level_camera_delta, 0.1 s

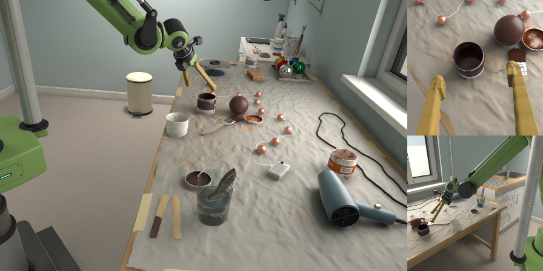R 16 393 1123, 37 79 49, 85 -7 -52, 95. Camera 530, 3 48 88, 100 -7 0

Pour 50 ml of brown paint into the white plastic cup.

R502519519508507505500
